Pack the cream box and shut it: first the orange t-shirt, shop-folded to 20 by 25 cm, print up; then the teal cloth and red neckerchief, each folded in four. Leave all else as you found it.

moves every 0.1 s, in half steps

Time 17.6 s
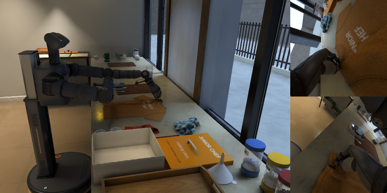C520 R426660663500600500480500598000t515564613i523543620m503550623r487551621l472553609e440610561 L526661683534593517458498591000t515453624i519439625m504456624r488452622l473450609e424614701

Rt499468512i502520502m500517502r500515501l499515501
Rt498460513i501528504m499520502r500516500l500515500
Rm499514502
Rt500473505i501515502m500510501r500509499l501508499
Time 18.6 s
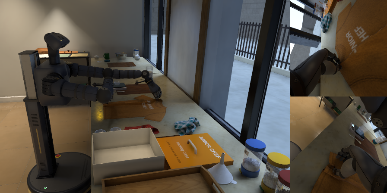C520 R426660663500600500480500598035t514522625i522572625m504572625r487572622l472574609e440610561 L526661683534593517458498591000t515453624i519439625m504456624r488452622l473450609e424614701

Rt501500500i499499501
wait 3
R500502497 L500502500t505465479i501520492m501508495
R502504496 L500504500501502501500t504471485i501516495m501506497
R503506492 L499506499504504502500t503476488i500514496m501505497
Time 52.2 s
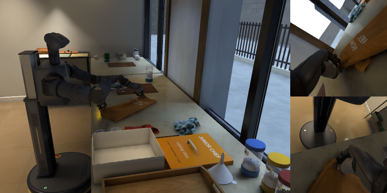C520 R424660622524595481425531558000t516540623i521556625m504553625r488549622l472551609e436604542 L492661697549587506421541547002t515460623i522443625m504443625r487448622l472445609e381641745

R497510503 L494508506497502506500
R494510503501500499500 L494508506497502506500
R494510503 L494508506497502506500
R494510503 L494508503497502506500
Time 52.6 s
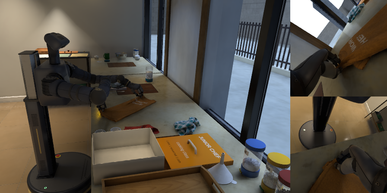C520 R424662623525595481425531558000t516540623i521556625m504553625r488549622l472551609e436605542 L490662698545589504420539547002t515461623i522443625m504443625r487448622l472445609e380640746

R497508503 L496506504498502504500
R499506501 L497504503
L499502501499502501500
hold
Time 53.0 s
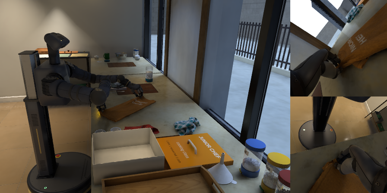C520 R423663623525595481425531558000t516540623i521556625m504553625r488549622l472551609e436606542 L490663698544590502420538547002t515461623i522443625m504443625r487448622l472445609e380639747

L500500500500500500500
hold
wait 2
Rt500507497i500496498m500499499r499504500l500503500 Lt501495499i499503499m500501500r500497500l500498500
Rt499497500i500503500m500506500r499511500l499507500 Lt500504501i499497500m500496501r500492500l500493500
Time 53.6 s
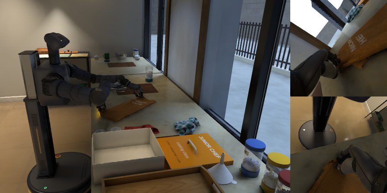C520 R423663623525595481425531558000t516540623i521556625m504553625r488549622l472551609e436606542 L490663698544590502420538547003t515461623i522443625m504443625r487448622l472445609e380639747

Rt499490501i500508500m500511500r500515500l500513500 Lt500511501i500492500m500492500r500486500l500490500
Rt499488501i500509500m500511500r501511500l500510500 Lt500512501i500491500m500492500r500489500
Rr501507500l500508500 Lt500509501l500492500
Rt500496500m500503500r500503500l501505500 Li500497501
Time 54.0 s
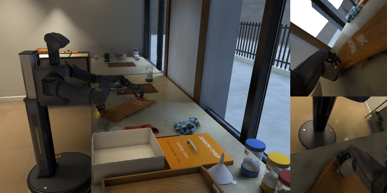C520 R423663623525595481425531558018t515531624i521563625m504564625r488563622l472563609e436606542 L490663698544590502420538547020t515471624i521435625m504435625r487435622l472436609e380639747

Lt500501500
Li500501500
Rl500501500
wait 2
R500500500501500501500 L500500500501500504500
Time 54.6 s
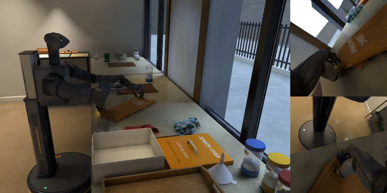C520 R423663623525595481425531558022t515528624i521565625m504565625r488565622l473567609e436606542 L490663698544590502420537547023t515472624i521435625m504434625r487434622l472432609e380639747

R500498500504500504500 L500498500500500508500
R500498500505500509500 L501498501501502513500
R500498500507500510500 L501496501501502516500
R499498501511500512500 L500496503500502520500
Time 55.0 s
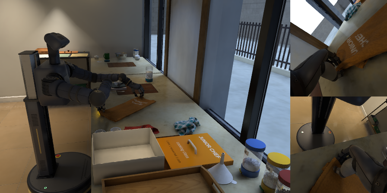C520 R423663623519597486423524559022t515528624i521565625m504565625r488565622l473567609e435607541 L490663699534594502417529548023t515472624i521435625m504434625r487434622l472432609e383637747

R499498501512502513500 L498496504499504523500
R497498500511502514500t500506499i500498500m500499500 L498496504501504524500
R496500501510500513500t501511497i500495499m500497499r500495500l500495500 L496496504501504524500
R496500504511498514500t500502500i500499500m500499500 L494498506502502523500
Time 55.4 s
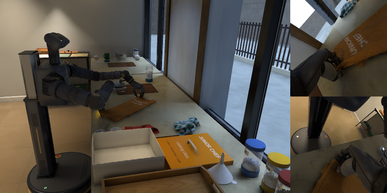C520 R422663624509599494422511561013t516535622i521562625m504564625r487563622l472565609e433611537 L488663700517598502415514551023t515472624i521435625m504434625r487434622l472432609e388633745

R493498507512500516500t499496501i500502500m500501500r500501500l500501500 L491500508504500521500
R490498507512500516500t499493502i500503501e493510490 L491500511505500523500
R488500508511500514500e494510494 L487498512505500523500
R488500508508500512500 L486498514504500518500
